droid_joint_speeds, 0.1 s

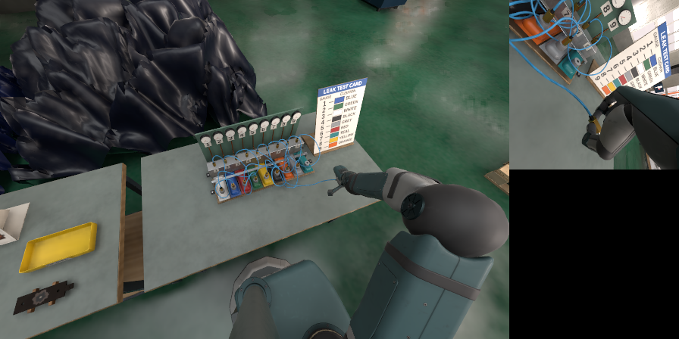R joints -48 46 105 -12 -32, 469 441 906, 33 -11 -94, 29 96 -1, 3, tips 18 34 106, 18 58 107, 7 45 62. Torso joints 708. Base. Head 70 60. Camera -38 236 1643, 17 47 -87, 94 -34 0

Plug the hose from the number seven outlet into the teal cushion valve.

[-0.05, -0.14, 0.15, -0.24, 0.70, 1.00, 0.000, 0.000, 0.000, 0.000, 0.000, 0.000, 0.000, 0.000, 0.000, 0.000, 0.000, 0.000, 0.00, 0.00, 0.00]
